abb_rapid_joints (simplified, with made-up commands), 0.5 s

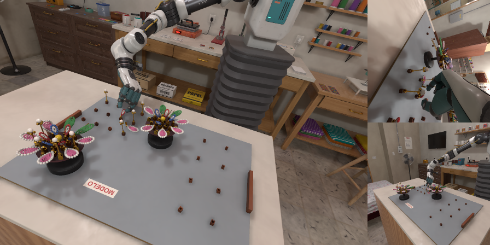R joints -6 63 79 105 -41 -102, 434 -560 60, 50 -26 -83, 52 85 5, 14, tips 15 27 124, 15 66 125, 6 44 74, -10 41 66, -21 39 60. Torso joints 459. Base. Camera 1015 -361 475, -80 5 -60, -7 98 16
MoveAbsJ [-6.0,63.0,78.5,105.1,-40.9,-101.9], v10, fine, tool0;
g_MoveTo 13.6;
Set_thumb [14.5,26.5,124.1];
Set_index [15.1,66.4,125.4];
Set_middle [6.2,43.8,74.3];
Set_ring [-9.6,40.5,66.1];
Set_little [-21.0,39.1,59.5];
Set_torso [458.7];
Set_base [0.0,0.0,0.0];

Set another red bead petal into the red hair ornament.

MoveAbsJ [-4.5,60.9,76.6,103.9,-42.1,-103.3], v30, fine, tool0;
g_MoveTo 13.9;
Set_thumb [14.7,26.4,124.1];
Set_index [14.9,67.1,125.4];
Set_middle [5.8,43.8,73.7];
Set_ring [-9.6,40.6,65.5];
Set_little [-21.6,39.0,59.5];
